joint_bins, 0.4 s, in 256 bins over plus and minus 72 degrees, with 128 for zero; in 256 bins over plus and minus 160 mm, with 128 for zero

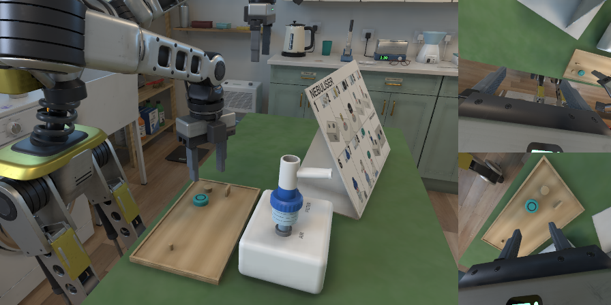R joints 97 21 -109 101 -86 73 112, 410 -45 925, 0 0 -100, 55 83 0, 56. L joints 129 51 -117 97 -66 92 -139, 441 268 1119, 0 0 -100, 0 -100 0, 110. Torso joints 434. Camera 638 -601 1251, -28 86 -43, 95 31 1

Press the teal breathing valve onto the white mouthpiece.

118 122 122 128 116 120 146 130 128 128 128 128 128 128 128 255 128
